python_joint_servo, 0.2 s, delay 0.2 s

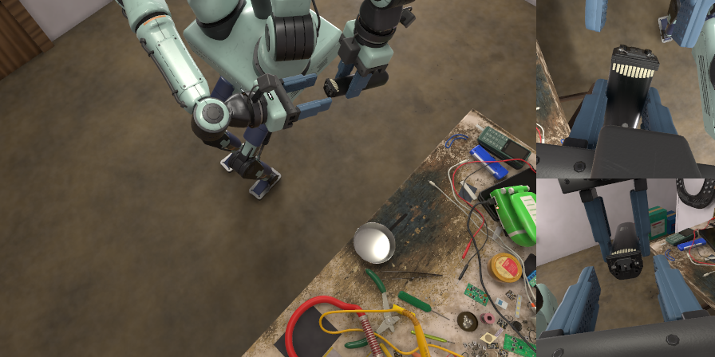R joints -46 59 21 72 43 77 71, 36 344 262, -91 36 -21, 36 93 2, 54. L joints 51 -49 -21 129 -3 75 -95, -31 371 251, 19 -5 -98, -37 -93 -3, 36. Torso joints 253. Camera 405 608 899, -25 -29 -92, -71 71 -4
right.servo_j([-0.808, 1.025, 0.374, 1.253, 0.742, 1.351, 1.242])
right.gripper.move(0.054)
left.servo_j([0.890, -0.852, -0.373, 2.245, -0.048, 1.307, -1.650])
left.gripper.move(0.036)
torso.move(0.253)

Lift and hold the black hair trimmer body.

right.servo_j([-0.825, 1.028, 0.386, 1.295, 0.757, 1.296, 1.216])
left.servo_j([0.890, -0.850, -0.371, 2.243, -0.048, 1.308, -1.648])
left.gripper.move(0.026)
